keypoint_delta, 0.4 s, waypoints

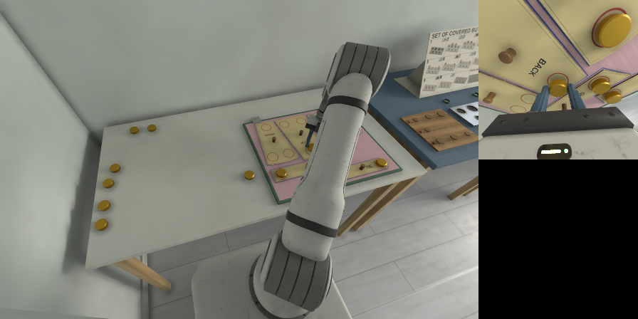R 307 675 607, -16 94 -30, 89 0 -46, 37. Base. Camera 718, 0 78 62, 100 0 0

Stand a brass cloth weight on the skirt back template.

R499511500505501498497501502
